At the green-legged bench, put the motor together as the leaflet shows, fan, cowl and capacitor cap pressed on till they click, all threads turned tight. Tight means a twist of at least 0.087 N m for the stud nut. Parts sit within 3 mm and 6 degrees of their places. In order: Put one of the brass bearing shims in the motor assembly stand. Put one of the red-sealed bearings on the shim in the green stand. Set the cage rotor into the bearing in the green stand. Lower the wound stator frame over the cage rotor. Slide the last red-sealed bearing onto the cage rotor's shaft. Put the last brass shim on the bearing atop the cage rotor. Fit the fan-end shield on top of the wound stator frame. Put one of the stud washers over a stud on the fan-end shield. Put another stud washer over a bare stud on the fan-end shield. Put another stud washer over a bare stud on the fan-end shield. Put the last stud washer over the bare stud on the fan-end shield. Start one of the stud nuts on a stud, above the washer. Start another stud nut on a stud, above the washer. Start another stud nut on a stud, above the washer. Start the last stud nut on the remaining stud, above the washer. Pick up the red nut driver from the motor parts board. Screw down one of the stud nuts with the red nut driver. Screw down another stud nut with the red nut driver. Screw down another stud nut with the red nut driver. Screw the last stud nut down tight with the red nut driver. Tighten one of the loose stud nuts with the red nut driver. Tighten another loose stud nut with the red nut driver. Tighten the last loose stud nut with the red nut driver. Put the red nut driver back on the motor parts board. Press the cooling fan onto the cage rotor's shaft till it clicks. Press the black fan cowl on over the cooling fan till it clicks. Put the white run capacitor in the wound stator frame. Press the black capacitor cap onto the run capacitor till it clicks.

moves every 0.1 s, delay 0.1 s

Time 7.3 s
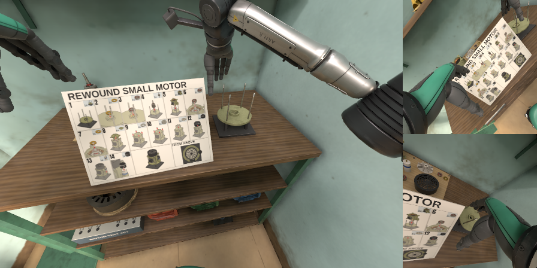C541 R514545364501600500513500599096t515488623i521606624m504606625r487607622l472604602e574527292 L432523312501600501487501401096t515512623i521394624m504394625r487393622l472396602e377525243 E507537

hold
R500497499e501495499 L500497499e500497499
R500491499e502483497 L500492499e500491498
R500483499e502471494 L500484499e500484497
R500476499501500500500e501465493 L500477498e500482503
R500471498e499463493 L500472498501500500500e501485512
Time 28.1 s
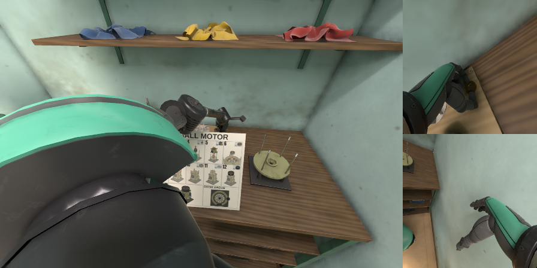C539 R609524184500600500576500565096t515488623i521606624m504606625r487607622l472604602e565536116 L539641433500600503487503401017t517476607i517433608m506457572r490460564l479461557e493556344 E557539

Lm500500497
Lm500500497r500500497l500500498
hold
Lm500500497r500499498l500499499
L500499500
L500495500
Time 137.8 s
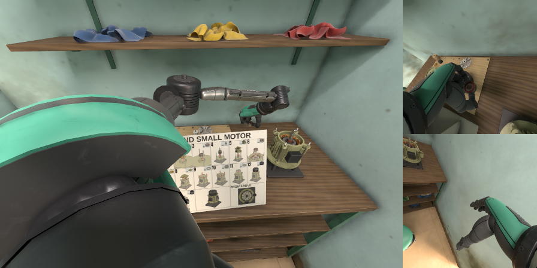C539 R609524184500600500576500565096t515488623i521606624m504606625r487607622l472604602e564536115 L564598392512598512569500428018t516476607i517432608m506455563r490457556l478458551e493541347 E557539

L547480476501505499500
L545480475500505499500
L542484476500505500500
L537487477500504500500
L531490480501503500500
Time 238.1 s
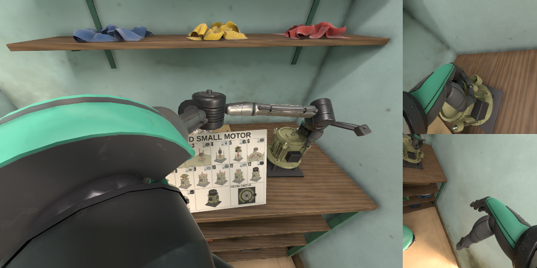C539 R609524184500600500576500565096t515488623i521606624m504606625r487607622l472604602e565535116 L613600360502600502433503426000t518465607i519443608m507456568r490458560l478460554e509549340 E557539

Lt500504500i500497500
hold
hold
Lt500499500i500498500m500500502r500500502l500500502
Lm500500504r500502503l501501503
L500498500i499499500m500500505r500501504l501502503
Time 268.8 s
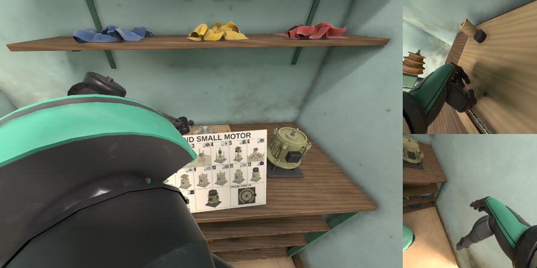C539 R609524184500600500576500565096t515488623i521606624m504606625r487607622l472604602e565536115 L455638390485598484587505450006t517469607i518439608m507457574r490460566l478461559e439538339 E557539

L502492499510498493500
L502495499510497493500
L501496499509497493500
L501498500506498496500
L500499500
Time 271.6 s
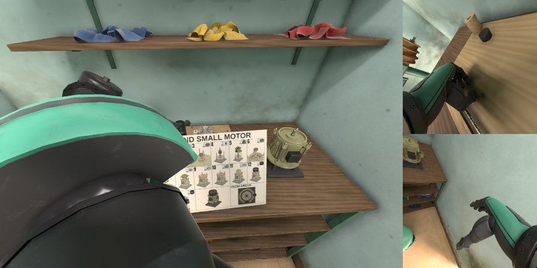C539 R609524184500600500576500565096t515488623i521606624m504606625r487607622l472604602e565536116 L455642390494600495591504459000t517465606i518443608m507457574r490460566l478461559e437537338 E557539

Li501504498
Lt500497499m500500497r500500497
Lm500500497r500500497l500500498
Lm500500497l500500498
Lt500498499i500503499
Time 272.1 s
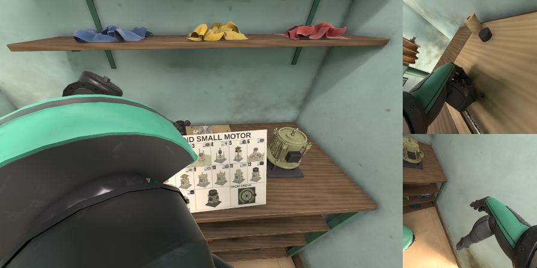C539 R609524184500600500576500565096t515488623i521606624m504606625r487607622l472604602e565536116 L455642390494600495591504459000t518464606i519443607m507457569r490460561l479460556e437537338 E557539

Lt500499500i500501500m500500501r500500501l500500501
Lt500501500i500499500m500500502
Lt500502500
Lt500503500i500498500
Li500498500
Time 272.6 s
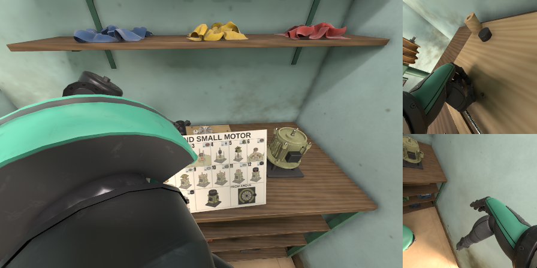C539 R609524184500600500576500565096t515488623i521606624m504606625r487607622l472604602e565536116 L455642390494600495591503459000t518465606i519443607m507457570r491460562l479460556e437537338 E557539

Li500498500
Lt500502500i500498500
hold
Lt500502501
Li499499501
L500499500
L500498500i500499501
L500497500
L500496500501500500500t500499500i500499500m500500501r500500501l500500501
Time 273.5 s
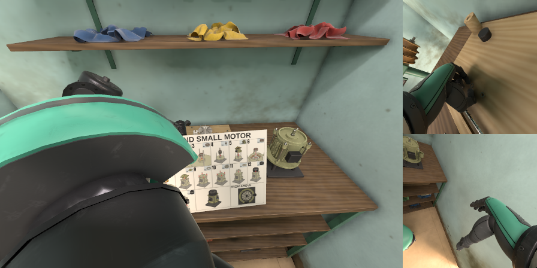C539 R609524184500600500576500565096t515488623i521606624m504606625r487607622l472604602e565536116 L455642390494600495591503459004t517468606i518440607m507457570r490460562l479460556e437537338 E557539

L500497501504500498500m500500503r500500502l500500502
L501498502506501496500
L501499503505501497500m500500503r500500502l500500502
L501500504
L501502503r500500502
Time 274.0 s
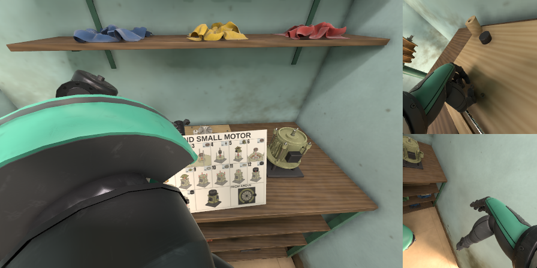C539 R609524184500600500576500565096t515488623i521606624m504606625r487607622l472604602e565536116 L456641390497600500591503458004t517467606i518439607m507457573r491460564l478460558e434536336 E557539

L501504502
L500505500
L499504500t500501500
L499502499
Lt500501501i499500501
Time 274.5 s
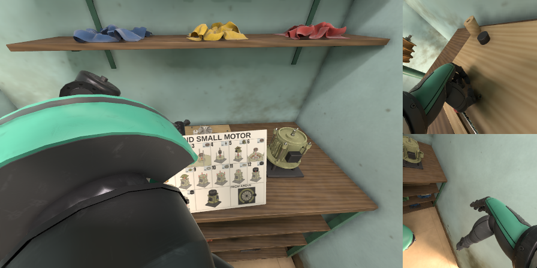C539 R609524184500600500576500565096t515488623i521606624m504606625r487607622l472604602e564536116 L456642392498600501591503458004t517467606i518439607m507457574r491460566l478460559e436537337 E557539

hold
hold
Lt500496501i500504501
hold
L499501499i500505500
Lt500497500i501505500
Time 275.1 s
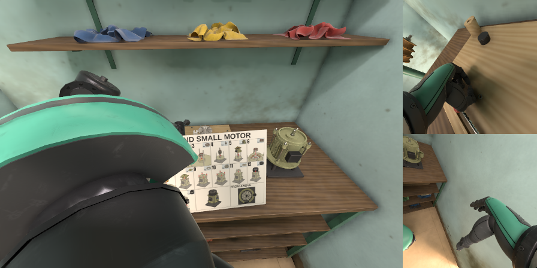C539 R609524184500600500576500565096t515488623i521606624m504606625r487607622l472604602e564536116 L456642392498600502591503458001t518465606i518441608m507457574r491460566l478460559e436537337 E557539

Lt500501500i500501500
Lt500500499i500502499m500500499r500499499
Lt500498498i500503498m500500497r500500497l501500498
L501501500
Lt500497498i500504498m500500497r500500497l501499497
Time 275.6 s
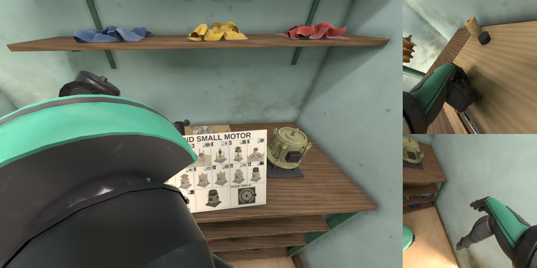C539 R609524184500600500576500565096t515488623i521606624m504606625r487607622l472604602e565536116 L456642391498600502591503458000t518465606i518443608m507457573r491460565l478460559e436537337 E557539

Lm500500497r500500497
Li501504499m500500497l500500498
Lm500500497r500500497l500500498
hold
L500497500t500496499m500500497r499499498l500500498
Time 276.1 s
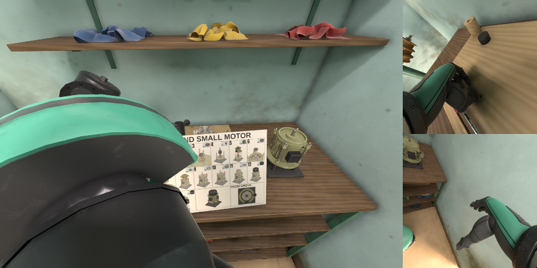C539 R609524184500600500576500565096t515488623i521606624m504606625r487607622l472604602e565536116 L456642391497600501591503458000t518465606i519443608m507457568r491460561l479460555e436537337 E557539

L501492500
L503483500500501500500
L509476500t501496498i500504498m500499499r500499499l500499499
L518471499500502500500
L530470498500504500500
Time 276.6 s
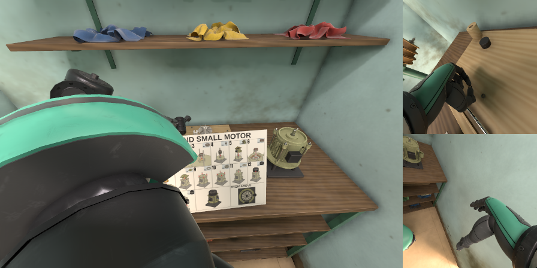C539 R609524184500600500576500565096t515488623i521606624m504606625r487607622l472604602e565536115 L458635391498600501590503457000t517465606i519443608m507456565r490459558l478459553e433535335 E557539

L540470497500505500500r500499499
L546470497500506499500
L548470497500506500500
L548470497500506500500
L549471497500506500500
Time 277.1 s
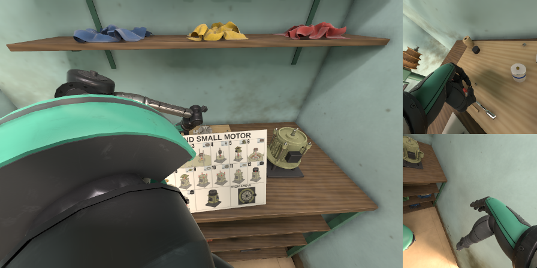C539 R609524184500600500576500565096t515488623i521606624m504606625r487607622l472604602e565536116 L479619390498600502586502449001t518465606i518443608m507456565r490458558l478459552e435535337 E557539

L549472497499507499500
L551475497499507499500
L552479497500507500500
L553482497500507500500
L553483496500507500500
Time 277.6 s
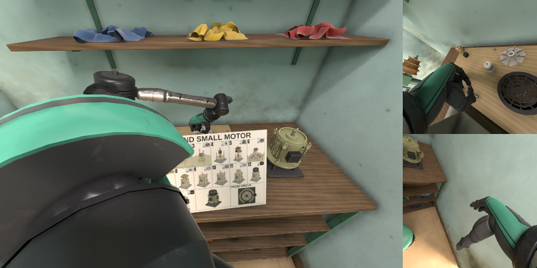C539 R609524184500600500576500565096t515488623i521606624m504606625r487607622l472604602e565536116 L505607388499600501579502439001t518465606i518443608m507456565r490458557l478459552e447537343 E557539

L554483496500507499500e539500512
L554483496500507499500
L554482497500507499500
L554483496499507500500
L553483496500506500500
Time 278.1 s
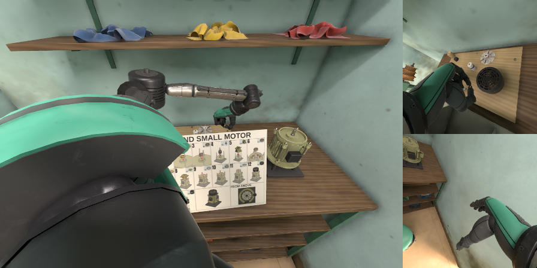C539 R609524184500600500576500565096t515488623i521606624m504606625r487607622l472604602e565535116 L533598386500600500571500430001t518465606i518443608m507456565r490458557l478459552e467537349 E557539

L551484497500505499500
L547485497500504499500
L542486497e538495495
L536488497501502500500e535493494
L530490498
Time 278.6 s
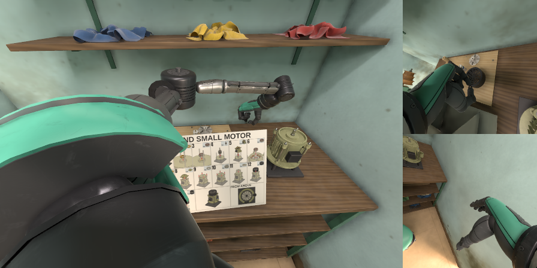C539 R609524184500600500576500565096t515488623i521606624m504606625r487607622l472604602e565536115 L555591384500600499567500425001t518465606i518443608m507456565r490458557l478459552e489537348 E557539

L523493498
L517494499500500499500
L512496500
L508498500
L505498500
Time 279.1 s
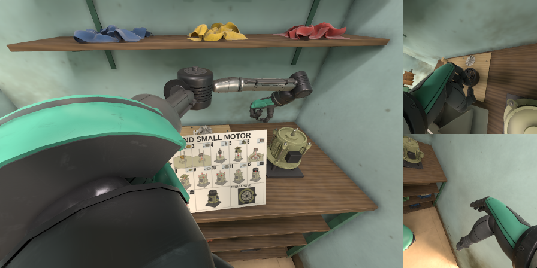C539 R609524184500600500576500565096t515488623i521606624m504606625r487607622l472604602e564536115 L567588384500600500566500425001t518465606i518443608m507456565r490458557l478459552e500535345 E557539

hold
hold
hold
B502499500
B509494500
B518488500
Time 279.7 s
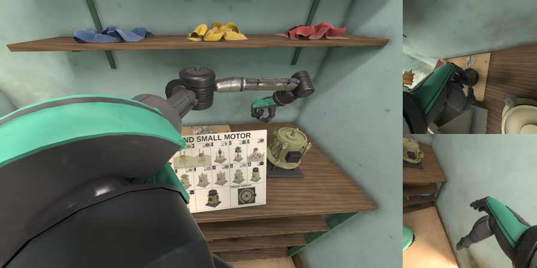C539 R609524184500600500576500565096t515488623i521606624m504606625r487607622l472604602e565536116 L568587384501600500566500425001t518465606i518443608m507456565r490458557l478459552e502535345 E557539

B526482500
B533478500
B537475500
B538475499
B535476499
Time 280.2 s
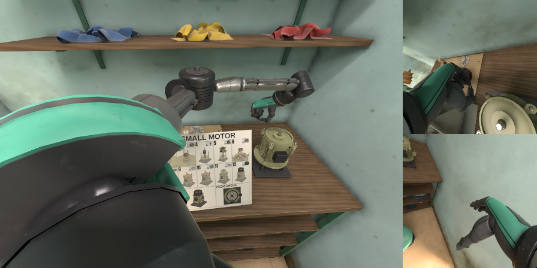C539 R609524184500600500576500565096t515488623i521606624m504606625r487607622l472604602e564536116 L568587384501600500566500425001t518465606i518443608m507456565r490458557l478459552e501535345 E557539

B530480500
B523485500
B514491500
hold
L496499500
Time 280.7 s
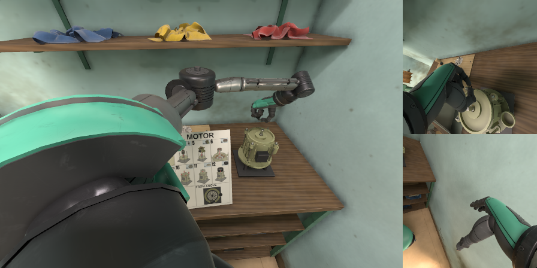C539 R609525184499600500576500565096t515488623i521606624m504606625r487607622l472604602e564536116 L567587384500600500566500425001t518465606i518443608m507456565r490458557l478459552e501535345 E557539

hold
hold
hold
hold
L507502499
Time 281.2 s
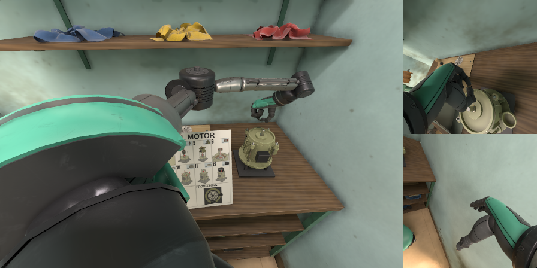C539 R609524184500600500576500565096t515488623i521606624m504606625r487607622l472604602e565536115 L568587384501600500566499425001t518465606i518443608m507456565r490458557l478459552e502535345 E557539

L512505498501499501500
L518508497501498501500
L522509496501498501500
L521508497501498501500
L517507498
